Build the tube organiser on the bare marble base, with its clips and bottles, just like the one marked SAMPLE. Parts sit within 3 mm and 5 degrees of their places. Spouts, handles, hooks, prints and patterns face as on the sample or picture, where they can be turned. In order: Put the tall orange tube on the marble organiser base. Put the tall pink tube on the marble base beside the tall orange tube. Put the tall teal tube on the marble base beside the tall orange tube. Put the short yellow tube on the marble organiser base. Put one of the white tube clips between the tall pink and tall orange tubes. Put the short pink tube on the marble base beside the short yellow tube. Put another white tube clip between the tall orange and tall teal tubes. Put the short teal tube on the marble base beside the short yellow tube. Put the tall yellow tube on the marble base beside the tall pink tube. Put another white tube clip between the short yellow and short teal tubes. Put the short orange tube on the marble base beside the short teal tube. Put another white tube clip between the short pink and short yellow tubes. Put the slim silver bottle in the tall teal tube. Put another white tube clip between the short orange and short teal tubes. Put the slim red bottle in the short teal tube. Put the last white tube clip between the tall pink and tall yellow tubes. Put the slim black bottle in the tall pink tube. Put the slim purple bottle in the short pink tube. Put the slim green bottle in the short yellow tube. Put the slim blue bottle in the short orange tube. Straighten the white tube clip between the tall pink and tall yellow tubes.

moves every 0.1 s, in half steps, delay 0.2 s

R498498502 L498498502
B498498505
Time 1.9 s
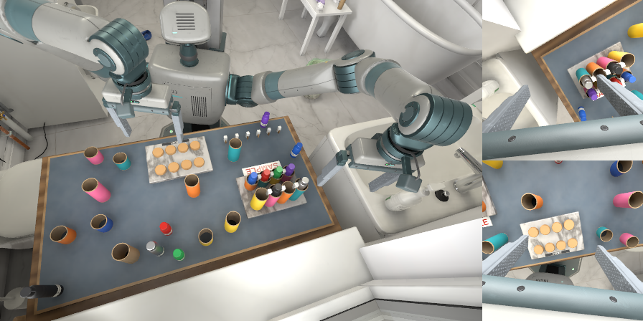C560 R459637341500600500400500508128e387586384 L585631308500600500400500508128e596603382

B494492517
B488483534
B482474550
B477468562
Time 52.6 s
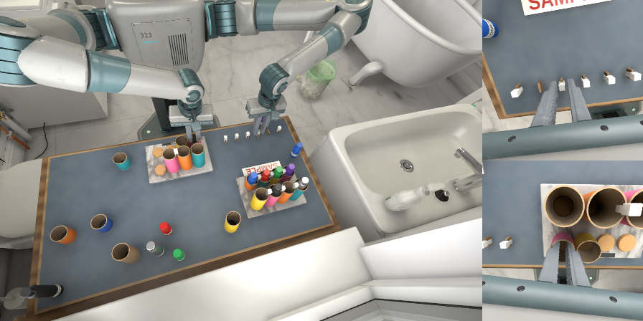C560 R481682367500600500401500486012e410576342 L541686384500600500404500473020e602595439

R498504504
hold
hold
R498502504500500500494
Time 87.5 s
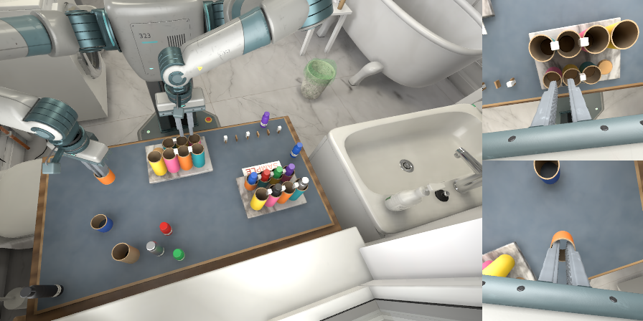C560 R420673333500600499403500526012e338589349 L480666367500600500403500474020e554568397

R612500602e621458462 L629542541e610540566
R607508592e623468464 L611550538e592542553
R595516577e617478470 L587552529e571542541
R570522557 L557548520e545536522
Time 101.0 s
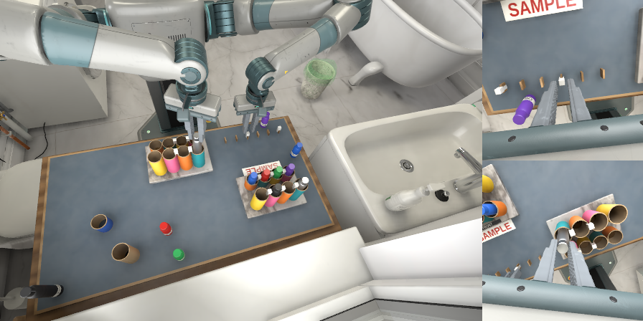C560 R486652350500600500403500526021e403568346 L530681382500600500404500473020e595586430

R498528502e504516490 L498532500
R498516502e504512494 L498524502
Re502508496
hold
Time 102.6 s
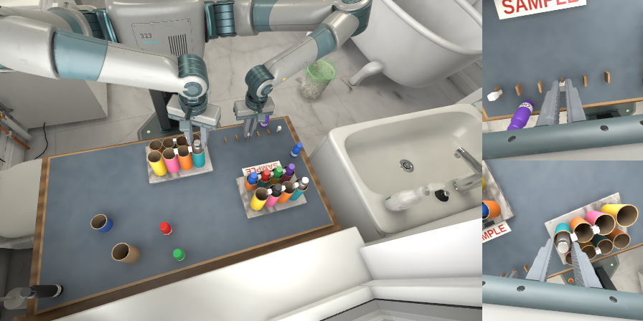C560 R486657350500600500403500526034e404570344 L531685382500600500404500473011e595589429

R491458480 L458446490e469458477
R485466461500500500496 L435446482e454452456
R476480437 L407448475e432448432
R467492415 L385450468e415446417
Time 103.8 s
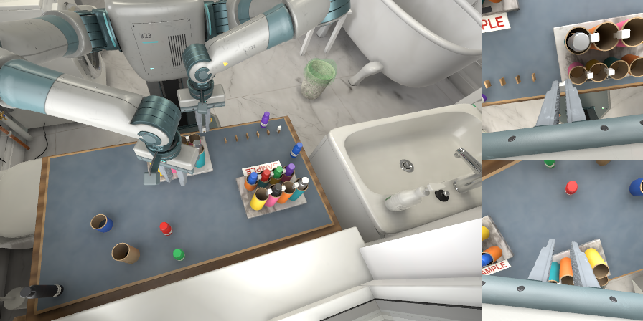C560 R473655311500600501403500526030e392580338 L484664368501600500404501473011e557567399

R464552401 L369496467e384504442
R471550421 L387504472e398510450
R482544447 L413514479e421514459
R491538470498498500500 L438522486
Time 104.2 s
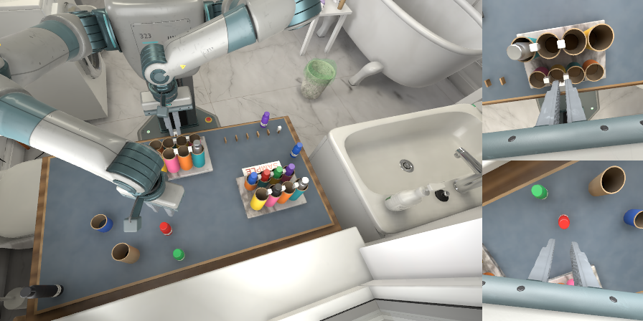C560 R467663294500600501403499526030e392588334 L462663362501600501404501473011e537567389

R496524488 L464530493
L484532497500502502500
R500502500 L496524500
hold
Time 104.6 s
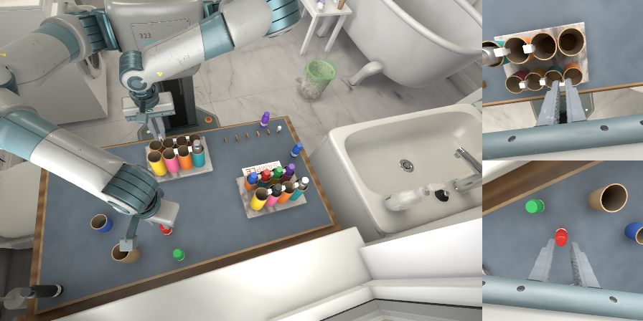C560 R465669290500600501403500525030e392592333 L454668360500600500404500473011e529569385

hold
hold
hold
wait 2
R504496504 L504500504
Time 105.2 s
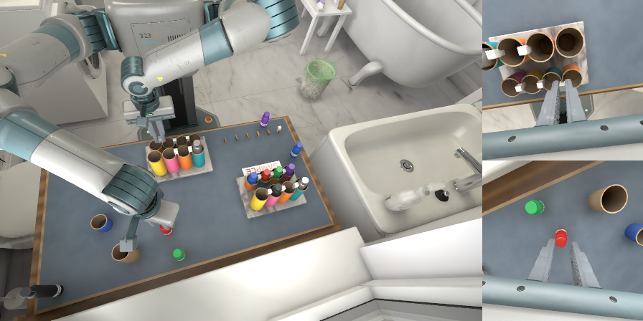C560 R465669290500600500403500525030e392592332 L454670360500600501403500474011e529570384

hold
R504496504
hold
hold
hold
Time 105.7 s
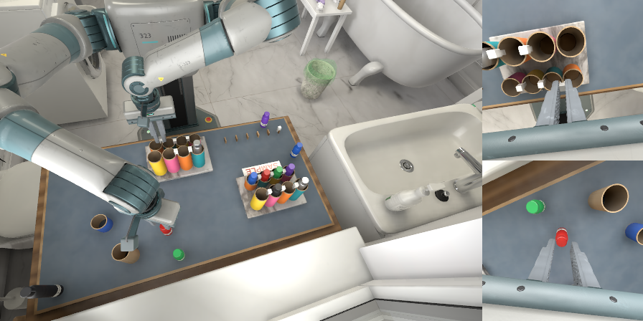C560 R466668290500600500403500525030e393592333 L454670360500600501403500474011e529570384

L500498500
L500500500
L500502498
R502500502 L500504498
R502506500 L500506500
R502514500 L500508500
R502526500 L500512502
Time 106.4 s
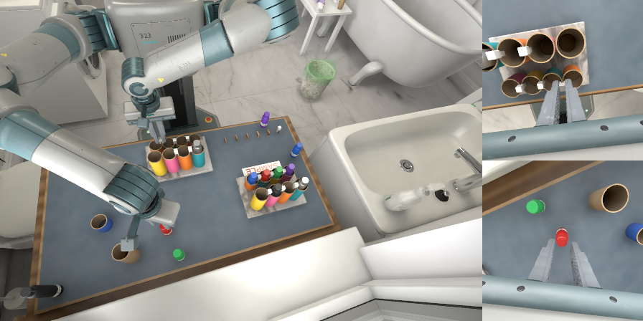C560 R466669290500600500403500525030e393592332 L454670359500600501403500474011e529571383

R502534500 L502518502
R502534500 L502524502
R502524502 L500526502
R500514502 L500522502
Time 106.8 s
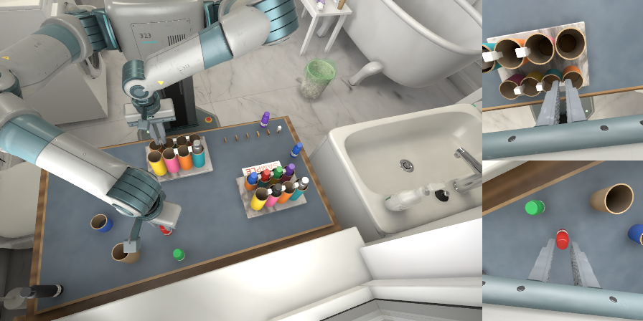C560 R466673289500600500403500525030e393595332 L454672359500600501403500474011e529572383

R500506502500500500482
R500500502 L500504502
L500500504500500500513
hold
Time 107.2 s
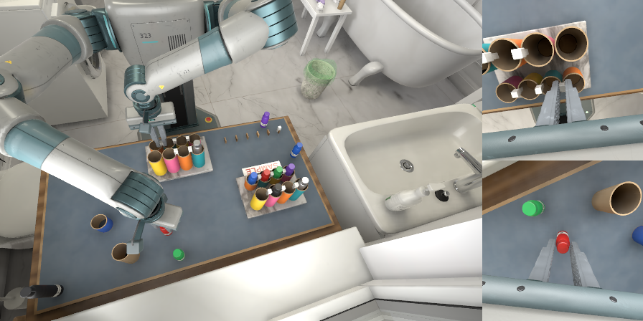C560 R466676289500600500403500525021e393596331 L454675359500600500404500474011e529573382

hold
L502496502
R500496502
R500484502
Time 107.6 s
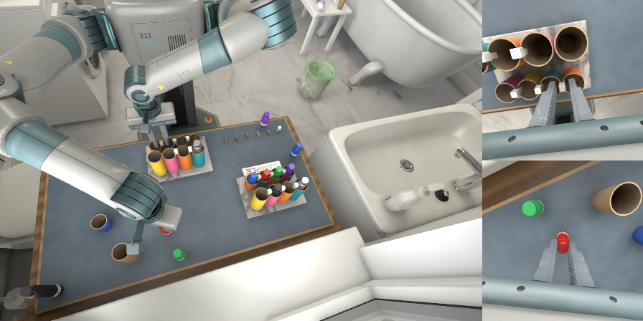C560 R466676289500600501403500525021e393596331 L454675359500600501404500474024e528573382

R500468504 L500494502
R498442512e500470510 L500484502
R491420524e487454518 L502470502
R478404549 L510450504e511476518
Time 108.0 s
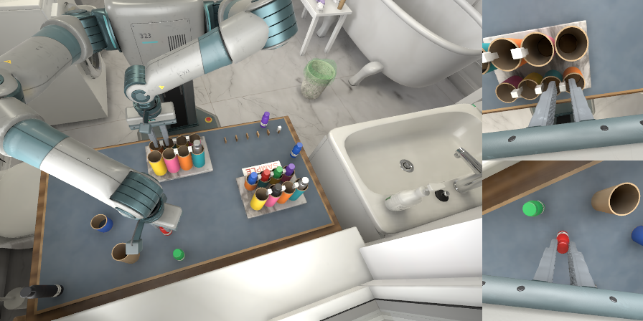C560 R466673289500600501403500525021e393594332 L454675359500600501404500474024e529573382

R467400575 L522436509
R458406599 L547434516
R454416614 L577442525500500500496
R457430625e429444537 L607456534
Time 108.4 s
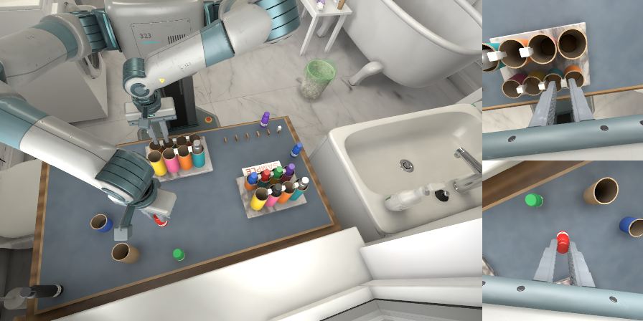C560 R463659297500600500403500525021e385583336 L456667360500600500404500474024e532568386

R463440635 L627470539
R473450641 L639484543e626498571
R485458646 L641492543
R497470648 L641500543
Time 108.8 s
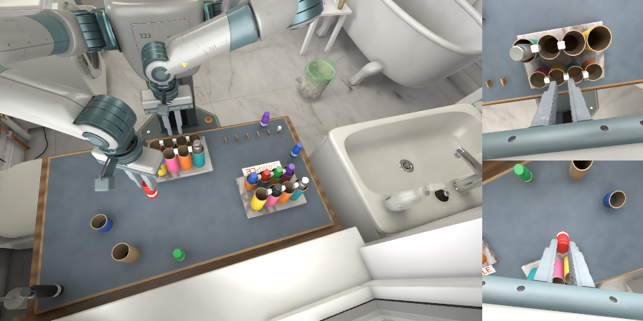C560 R456648316500600499403500525021e373574343 L472661365499600500403499474020e550566396

R509480650e499458528 L641506543
R521498649e517460525 L641510543
R527512643e533462521 L641514543
R528534621 L641516543
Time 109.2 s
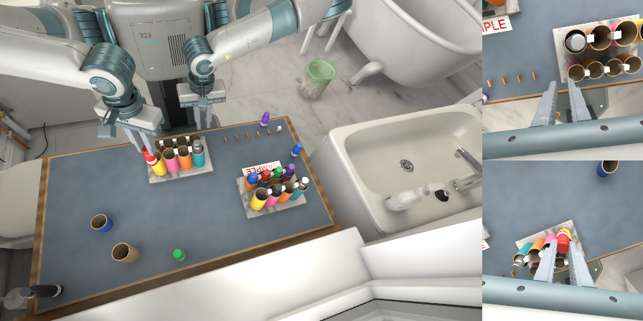C560 R455643339500600499403500525021e371567348 L495661371499600500403499474020e571569410

R523548595 L641520543e602548602
R516554559 L639524541e596552606
R509548532 L637526541e588556609
R501532514 L635528541500498498500e582564611
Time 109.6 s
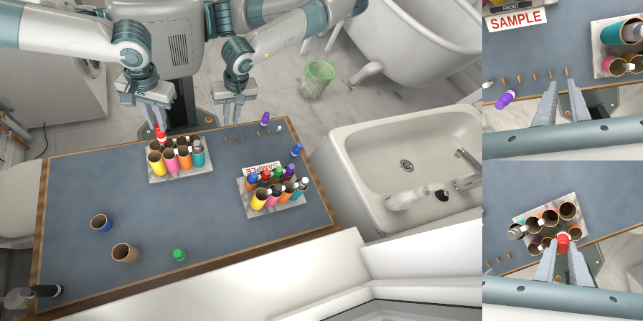C560 R459648358499600500403500525021e377563349 L518664378499600500403499474020e588577427

L635532543e574570611
L635536541e566574610
L631540541e556574608
L619544536
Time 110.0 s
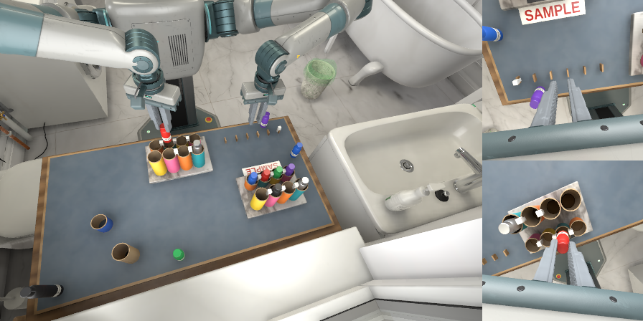C560 R460654361500600501403500525021e379565348 L540669384499600500404499473020e601588446

L599544532
L571540523
L546534514
L522522507
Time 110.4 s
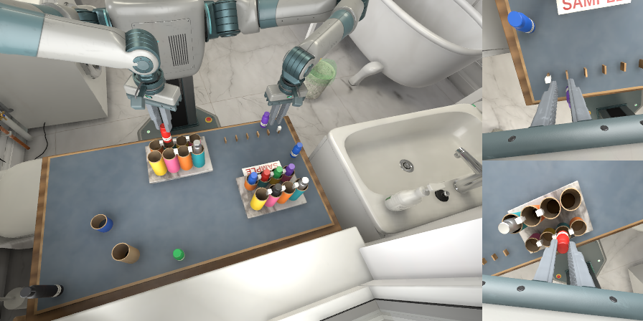C560 R460654361500600500403500525021e379565348 L559676390499600500404499473020e608599460

hold
hold
hold
hold
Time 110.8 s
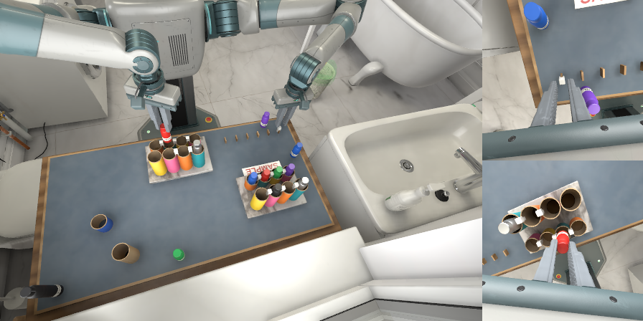C560 R460654361500600500403500525021e379565348 L563680391499600500404499473020e609602462

hold
hold
R496500500 L496496500
hold
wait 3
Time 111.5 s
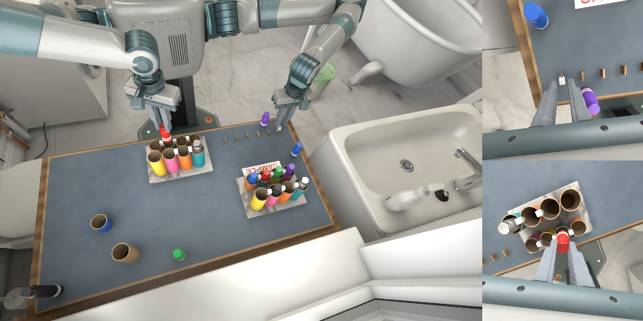C560 R460654360500600500403500525021e378565348 L563680391500600500404500473020e609602462

R496500504 L498506500
L498514498
R496506506 L498526498e504524488
R498512504 L498532498e506528490
R498526504 L498530500
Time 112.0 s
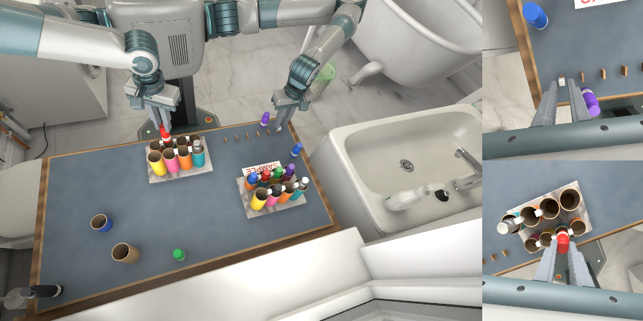C560 R459654361500600500403500525021e378565348 L563682391500600500404500473020e609602461

R498540502 L498524500
R498554502
R498564502 L498504500500500500480
R498560502e517526481
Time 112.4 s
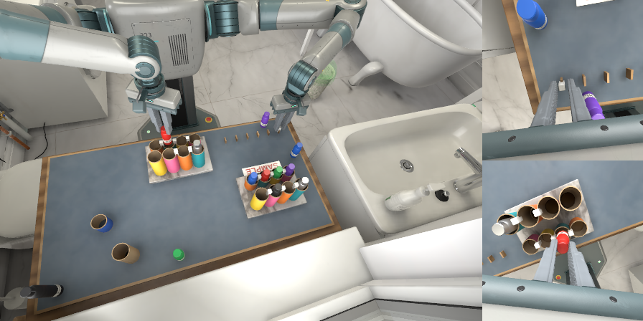C560 R459660361500600500403499525021e380567346 L563686391500600500404500473020e610606460

R498552502e514518487 L498498502
R498534502e510512492
R496520502e506510494 L496496502
Re502508494 L496484502
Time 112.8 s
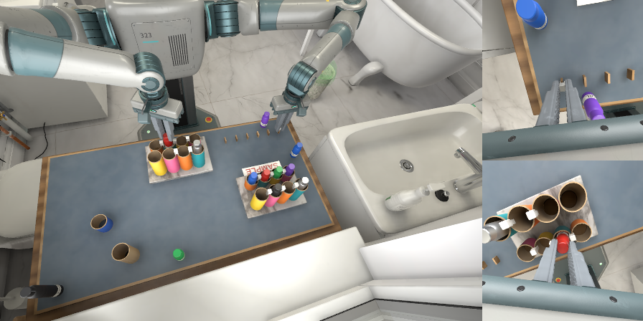C560 R460669361500600501403499525021e382571343 L563686391500600501404500473011e610606460

R498502500500500500514 L496470500
L488456498
L476448497
R496498502 L452444492
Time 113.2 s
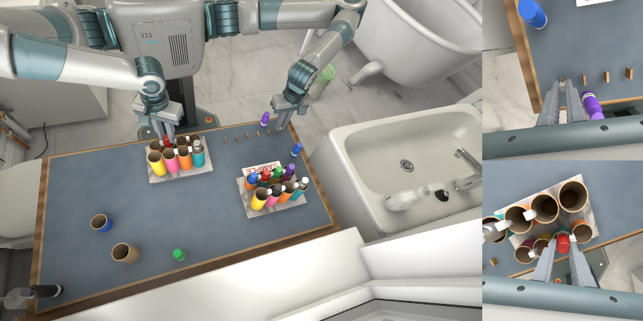C560 R460670361500600501403499525035e383571343 L563683390500600500404500473011e609605460

R496496502 L430442487
R496484502 L405440481e469436425
R498470500 L383438478e457424408
R496452496498502498500 L369440473e444416396
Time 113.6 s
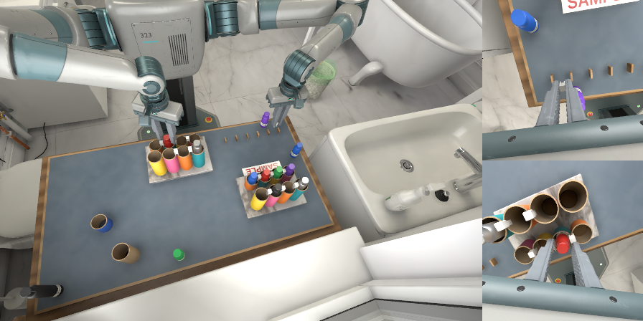C560 R459670361499600501403499525035e382571343 L554674388500600500404500473011e607598454

R490440488500504498500 L363442471
R475440465500506500500 L361446465
R462448437500506500495 L359448461
R447460408500508500500e428516505 L360452455e408432389
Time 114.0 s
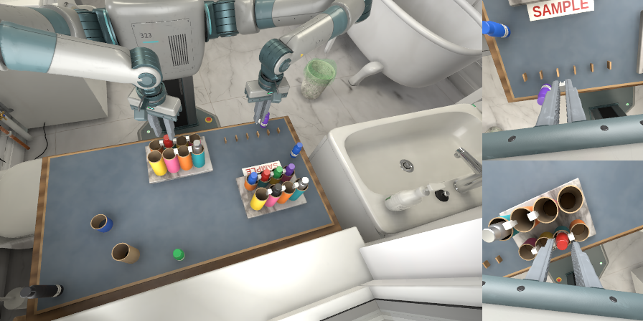C560 R458661359500600500404500527035e378568345 L533665384500600501404501473011e597585437

R438468390500508500500e424522503 L362454453e400436392
R430472379500508500500 L364456447e396442398
R426476375498508500500 L366458443e391452402
R426480375498508500500 L368464437e387462404
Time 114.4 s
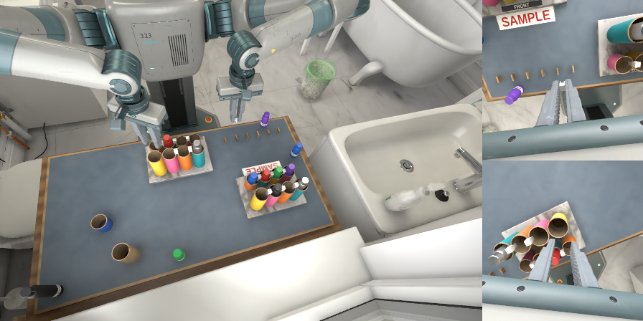C560 R450656343500600501405500531030e366571346 L511657376500600501404501473011e581573419

R427484373498508502500 L370468433
R429486373498508502500 L371472427498502500500
R429488373498508502500 L373474423
R429490373498508500500e478530493 L377480420e379496422
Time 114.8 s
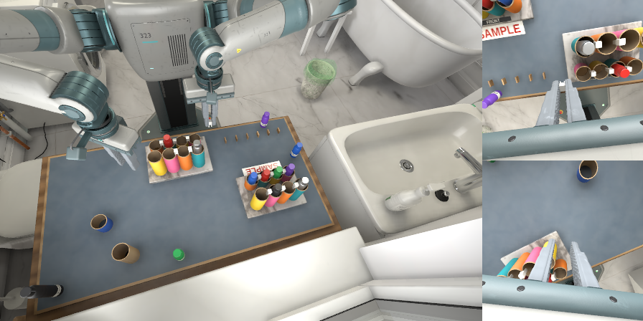C560 R438653322500600501406500535030e357577346 L490652365500600501404501473011e563567404

R429490373498508500500e486526492 L379486420498500502500e381504428
R429492373498508500500e498524488 L391498424e388512434
R431492373498508502500 L402508430e402520440
R431496373498508502500 L424522443e422526449
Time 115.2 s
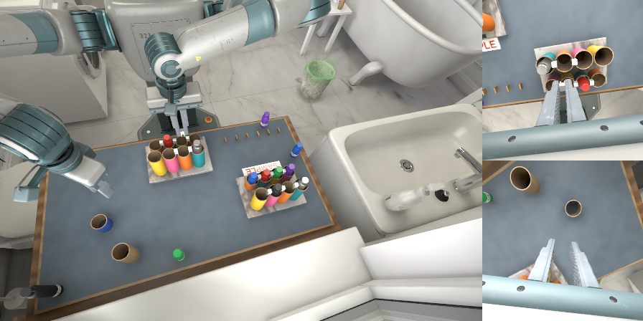C560 R426651302501600501408500539030e353581345 L470650351501600501404501473011e543567392

R431496373498508502500 L445530458e441528460
R431500373 L467536473
R433500373496508502500 L483536485
R433506373496508502500 L492526496
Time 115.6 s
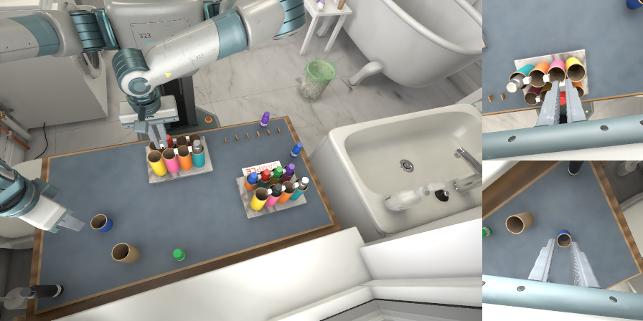C560 R415651281501600502410500543030e356585342 L459654343500600501404500473011e532571385

R434508376496508502500
R440514386498508500500
R447518402498508500500
R463524429
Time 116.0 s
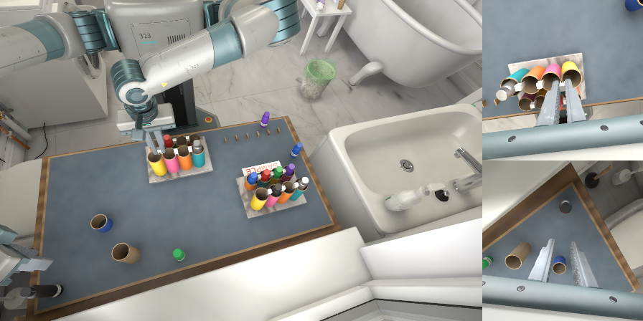C560 R404653260501600501412500547030e365592336 L458658342500600500404500473011e531572383

R478524453496504502500
R491518478
hold
hold
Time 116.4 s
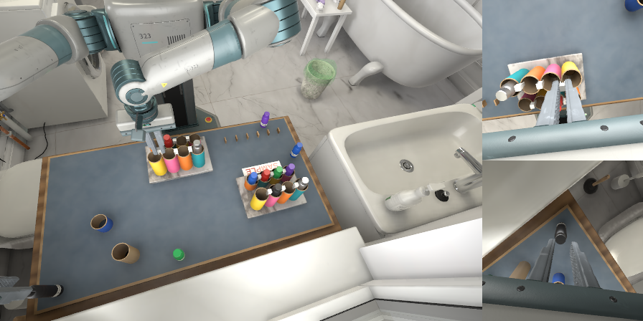C560 R398657250501600501413500549030e374598332 L458658342500600500404500474011e531572383

L502498502
hold
hold
hold
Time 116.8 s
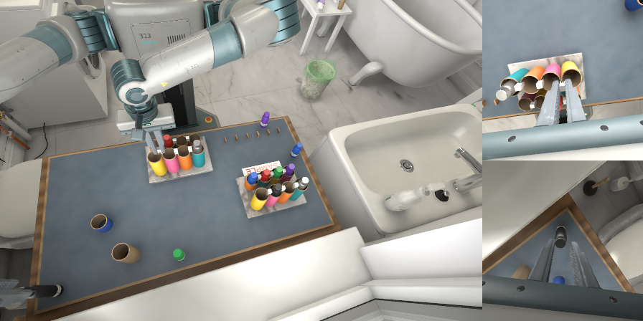C560 R398657250500600500413500549030e375598332 L458657342500600500404500474011e531572383

hold
R504496506 L504498504
R506496506
hold
L504498504
R502496504
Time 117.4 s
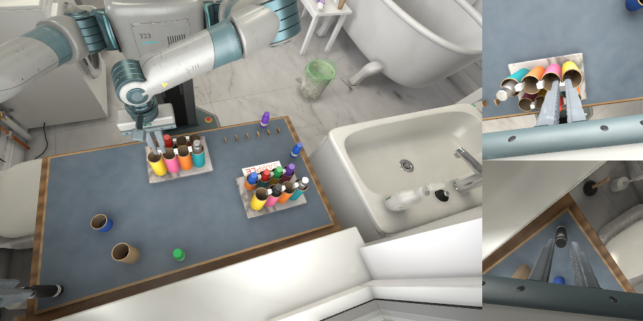C560 R399657250500600500413500549030e374598332 L459657342500600500404500473011e531572383

hold
hold
R502504502 L502500500
R502514500 L502502498
R504526500 L502504496
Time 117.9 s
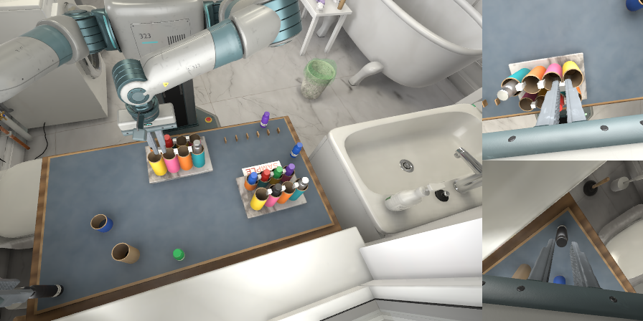C560 R399657250500600500413500549030e375598332 L459657342500600500404500474011e532572383

R502534500 L502506496
R502532502 L500506498
R500522504 L500508500
R502512504 L500512502
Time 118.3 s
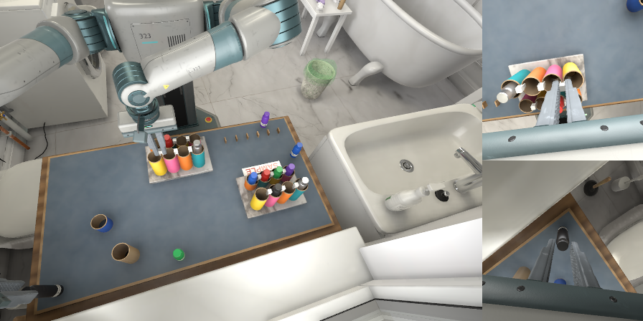C560 R399662249500600500413500549030e374601331 L459659341500600500404500474011e532573383

R502504506500500500482 L502518504
L502526504
L502534504
R500498502 L504536504
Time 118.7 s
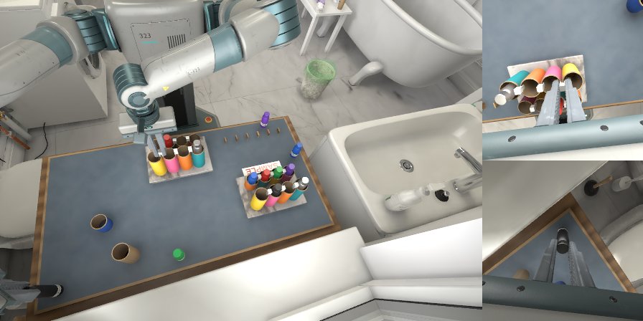C560 R399664250500600500413500549021e374601331 L459659341500600499404500473011e531574382

R502496500
R502486502 L506530504
R506472506 L506526502502500498513
R515456521 L506524504
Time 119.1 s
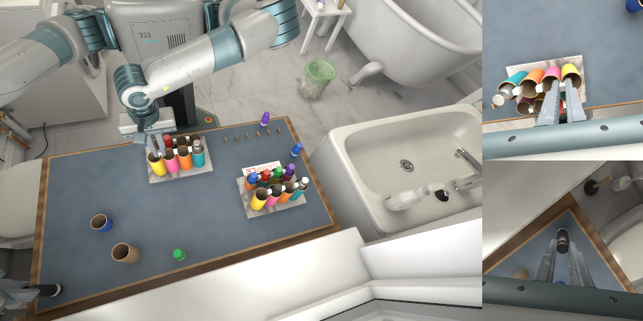C560 R399664250500600500413500549021e374602331 L458660341499600499404499473011e532574382

R531444541500498500500 L506522504
R548434568500496500500e463440527 L502498504
R559430592500496500500 L500488506
R568434607500496500500 L500480504
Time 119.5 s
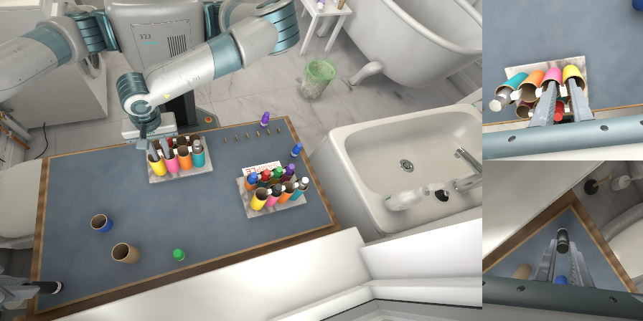C560 R403657254500600500413500549021e371596333 L459664341500600500404500473024e531576381

R574442611502496500500 L502470502
R578448611502496500500 L506456502e502482512
R578450613502496500500 L512444508e507476516
R580452615502496498500 L523442517e521474523
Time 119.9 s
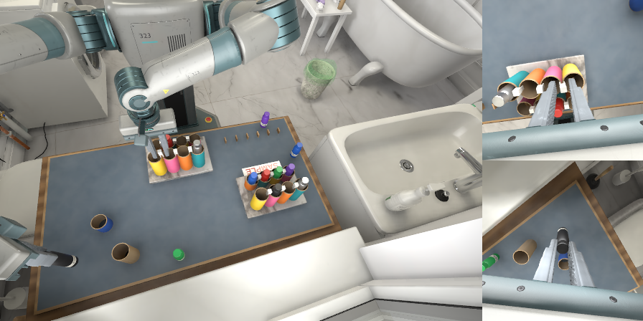C560 R414647271500600500412500547021e363585339 L459660341500600500404500473024e532574382

R580452617502496498500 L539448527500500502506e537476527
R580456615502496498500 L563458542e561478538
R582456615502496500500 L584466555e582480549
R582458615502496500500 L604476566e600484558
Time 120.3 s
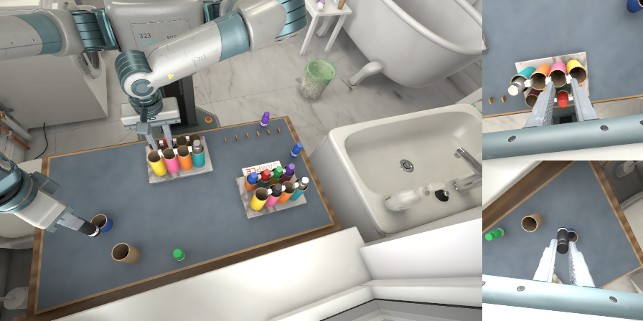C560 R426640289500600500411500545021e361578344 L464652345500600500404500473030e537569387

R584460617502496500500 L615486574e612492566
R582462617500496500500 L623494578e615500572
R582464617500496500500 L625502583e617508578
R580466617500496500500 L625508583e615516582
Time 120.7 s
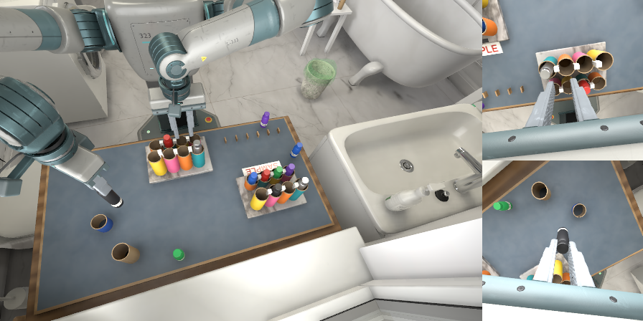C560 R439633307500600500410500543021e364571347 L481649355499600499404499473030e554567398

R580470617502496498500 L625512583e613522586
R582474617502496498500 L623518580e609530590
R580478615502496500500 L623522578e607536594
R572486607502496500500 L623526578502500498500e602544600
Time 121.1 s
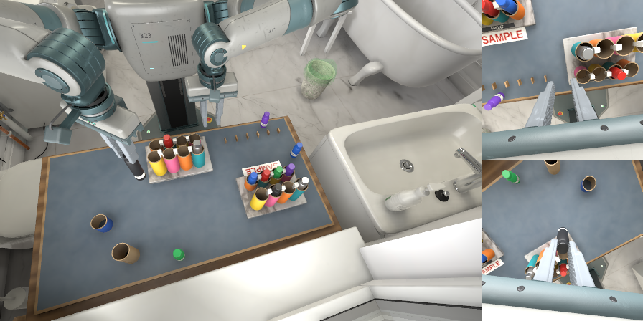C560 R452629325500600500409500541021e371564350 L501650368499600499404499473030e573569413

R563498592500496500500 L621526578e598550604
R544510568 L621530580e594558609
R527518541500498498500 L617534578e590564615
R509516520 L617540578e582570619
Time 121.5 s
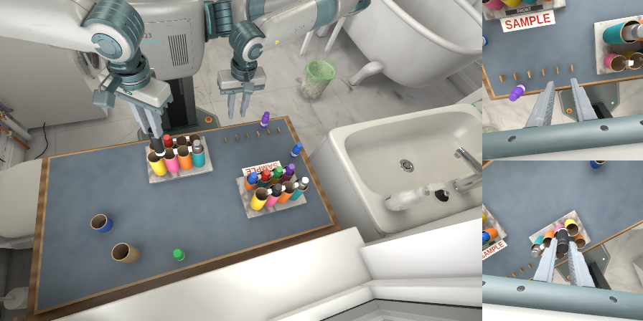C560 R463628341500600500408500539021e379559353 L521655381499600500404499473030e590577430

R502510508 L613544574
L602546566
L584546557
R498498502 L559542542
